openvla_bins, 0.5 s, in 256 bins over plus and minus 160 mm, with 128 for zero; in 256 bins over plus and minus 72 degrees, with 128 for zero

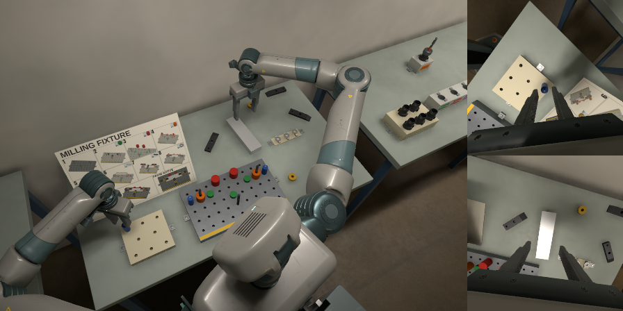R 46 -175 1286, -3 56 83, 84 -43 33, 75. L -383 226 1077, -4 55 83, -97 -22 10, 36. Base. Camera 1136, 4 -55 -83

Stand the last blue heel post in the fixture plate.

127 128 129 128 128 128 149 128 128 128 128 128 128 72 128 128 128
